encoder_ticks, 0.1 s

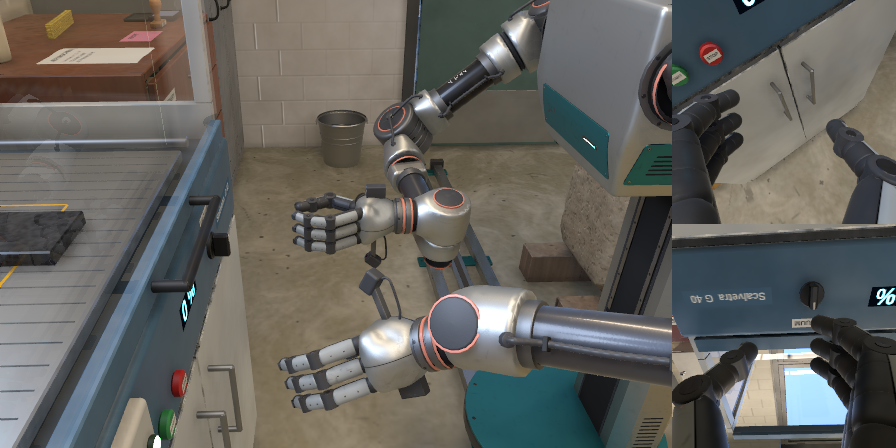R joints 53 5 -105 96 -37 -99 9, 570 68 820, 100 0 0, 0 100 -3, 49, tips 0 -34 145, 23 33 147, 0 33 147, -23 33 147. L joints 57 84 -79 118 -140 19 -69, 543 353 768, 78 -34 -53, -54 -79 -29, 80, tips 0 50 145, 23 -48 147, 0 -48 147, -23 -48 147. Torso joints 551. Base. Camera 534 847 1256, -2 -87 -50, -100 2 0
2653,2109,859,3139,1622,922,2154,49,0,-34,145,23,33,147,0,33,147,-23,33,147,2696,3001,1147,3393,459,2259,1265,80,0,50,145,23,-48,147,0,-48,147,-23,-48,147,551,0,0,2048

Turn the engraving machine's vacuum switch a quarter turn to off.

done
